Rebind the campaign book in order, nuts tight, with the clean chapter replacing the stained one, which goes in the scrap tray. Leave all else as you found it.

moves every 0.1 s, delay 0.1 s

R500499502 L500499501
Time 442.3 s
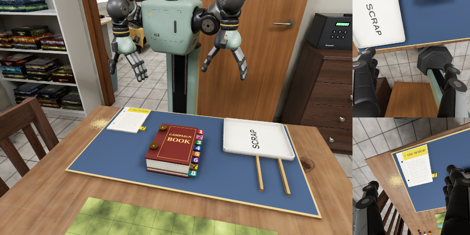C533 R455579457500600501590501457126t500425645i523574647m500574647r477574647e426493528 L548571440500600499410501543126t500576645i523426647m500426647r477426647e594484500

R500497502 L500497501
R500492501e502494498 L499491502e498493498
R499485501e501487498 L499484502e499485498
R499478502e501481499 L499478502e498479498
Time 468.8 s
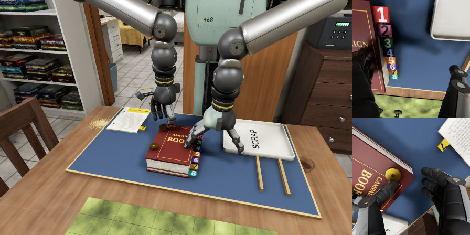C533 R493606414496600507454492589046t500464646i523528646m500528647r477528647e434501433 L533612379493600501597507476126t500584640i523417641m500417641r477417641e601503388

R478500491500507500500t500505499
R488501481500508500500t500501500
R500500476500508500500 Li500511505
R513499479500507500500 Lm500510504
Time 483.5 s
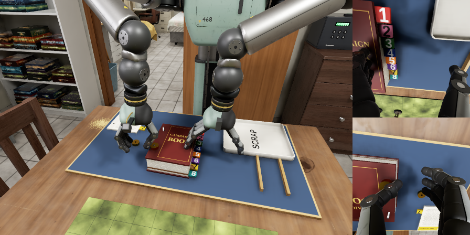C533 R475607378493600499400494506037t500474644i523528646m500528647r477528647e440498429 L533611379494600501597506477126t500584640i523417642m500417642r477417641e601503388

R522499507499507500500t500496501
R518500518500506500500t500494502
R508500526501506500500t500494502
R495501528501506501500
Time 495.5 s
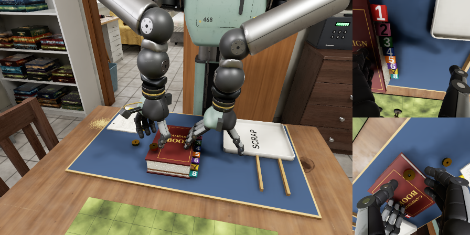C533 R487600379494600506438492578051t500465645i523534647m500534647r477534647e446496424 L533611379492600501597508477126t500585640i523416641m500417641r477417641e602503387

R501499501 Lm500502502
Li500502501
Lr500501500
Rt500501500i500499500m500499500r500499500
R500500499499498500500t500504500i500496500m500496500r500496500 Li500502501
R500500495499495500500t500508500i500492500m500492500r500492500
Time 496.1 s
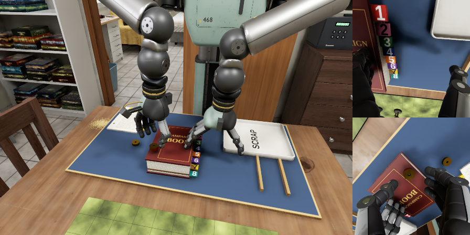C533 R487600379494600506438492578051t500465645i523534647m500534647r477534647e446496424 L533611379492600501597508477126t500585640i523416641m500417642r477417641e602503387

R500505495499496500500t500511500i500490500m500490500r500490500
R500512497t500512500i500488500m500489500r500489500 Li500502501m500502500
R500515500t500510500i500492500 Lr500501501
R501514501t500511496i500494498m500494498r500494498
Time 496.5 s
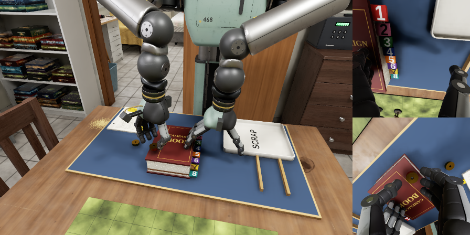C533 R487603377494600504434493575032t500474645i523524647m500524647r477524647e447498423 L533611379492600501597508477126t500585640i523417641m500417642r477417641e602503387

R501509501t500501500i500498500m500499500r500498500
Rt500502500i500497500m500501500r500496500 Li500502501m500502501
Rt500508498i500496499m500494499r500496499
R500499500500499500500t500522490i500489496m500486496r500489496
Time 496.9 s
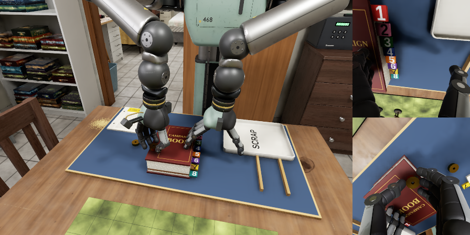C533 R487607377494600504434493575025t500480644i523518646m500523647r477519646e447500423 L533611379492600501597508477126t500585640i523417641m500417641r477417642e602503387

R501499501500485500500t500531482i500484493m500480493r500484493
R501499502499466500500t500527484i500488495r500488495
R500498503499455500500t500524487i500493498m500477493r500493498
R499498504500452500500t500519491i500499501r500499501e502487501 Li500503501
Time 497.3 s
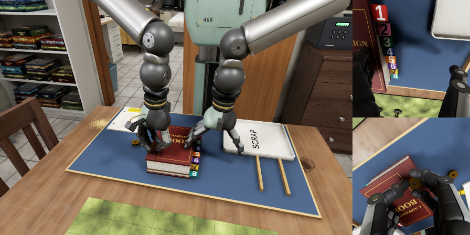C533 R488607377493600503423493563020t500487642i523506642m500525647r477506641e448499423 L533611379492600501597508477126t500585640i523417641m500417641r477417642e602503387

R498498504500452500500t500516493i500502502m500476493r500502502e503486501 Lr500501500
R497498504500452500500t500513495i500503502m500481495r500504502
R498499503500451500500t500510496i500505502m500484496r500505502
R498499502500452500500t500506497i500506502m500486496r500506502
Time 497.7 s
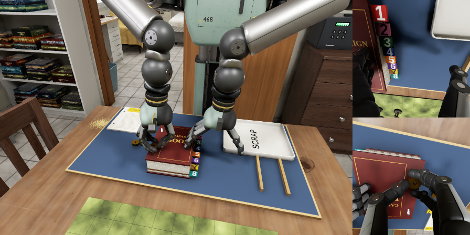C533 R488607378493600498401493489020t500487643i523504642m500525647r477504642e448493424 L533611379492600501597508477126t500585640i523417641m500417641r477417641e602503387

R497497501499466500500t500503499i500506502m500488497r500506502
R497495500499485500500t500502500i500505502m500489498r500506502 Lm500501501
R498495499t500504499m500488497r500503501
Rt500508497
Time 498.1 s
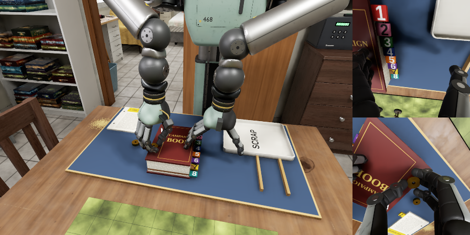C533 R487606379495600495418493444022t500484644i523510644m500523647r477511644e447490425 L533611379492600501597508477126t500585640i523417641m500417641r477417641e602503387

Ri500499500r500499500
Rt500508497i500499500m500491497 Lr500500501
Ri500501500r500500501
R500493501t500507498m500492498r500501501
R500486501t500506498m500493498
